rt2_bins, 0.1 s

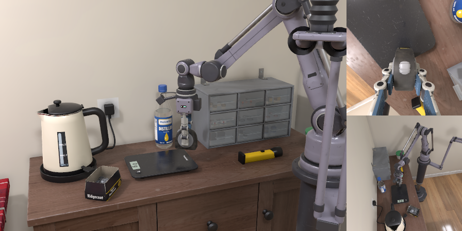R 436 -61 94, -1 0 -100, 19 -98 0, 31. Camera -49 1014 559, 42 -85 -31, -90 -44 -2

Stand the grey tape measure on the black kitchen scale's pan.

0 141 138 125 128 128 120 201
